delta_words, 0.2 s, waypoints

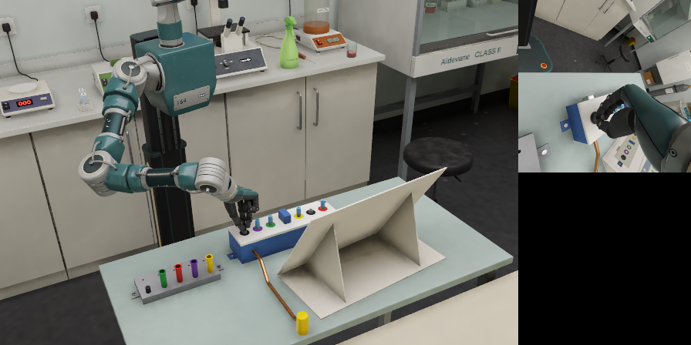R -74 871 1257, 19 97 -14, 43 4 90, 4, tips 15 36 124, 24 56 125, 7 53 125, -10 43 56, -22 42 51. Base. Camera 968, -2 49 87, 100 4 0

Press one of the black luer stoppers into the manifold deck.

R down 3 tipaway 0 close 4t502511497i498493498m500495498r500500500l501499501 B500500500
